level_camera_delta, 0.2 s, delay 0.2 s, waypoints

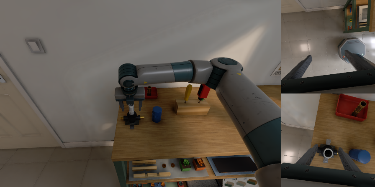R -49 432 460, -2 94 34, 100 0 6, 80. L -503 235 149, 0 100 0, 99 0 10, 128. Base. Head -6 36. Camera 522, 0 58 81, 100 0 0

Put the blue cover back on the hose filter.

R500499500501500500505 L500500500500500500500 B500500500 E501500
